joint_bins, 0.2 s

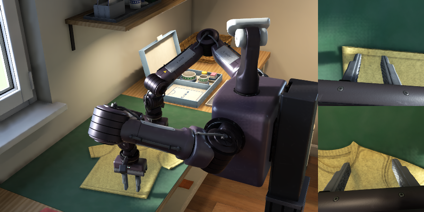R joints 115 32 -127 105 -62 14 58, 471 -160 38, 0 0 -100, -98 -20 0, 76. L joints 116 33 -126 117 -61 10 92, 412 136 36, -1 0 -100, 98 20 -1, 36. Torso joints 646. Base. Camera -205 1085 954, 41 -79 -46, -89 -45 -2

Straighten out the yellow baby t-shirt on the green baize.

122 130 133 125 124 125 125 166 127 128 128 127 129 127 128 83 128 128 128 128
